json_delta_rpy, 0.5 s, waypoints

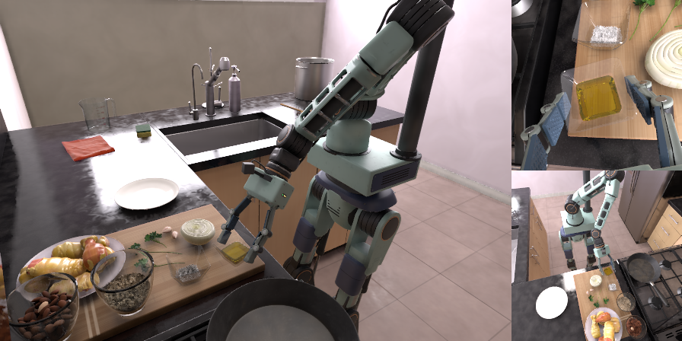R 498 145 59, 65 16 -74, 25 -97 0, 81. Camera 780 692 562, -46 -77 -45, -86 51 1

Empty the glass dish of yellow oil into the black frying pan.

{"arm": {"position": {"x": 5.2, "y": 16.1, "z": 58.7}, "rotation": {"roll": 0.0, "pitch": 0.0, "yaw": 3.1}, "grip": 0.46}}
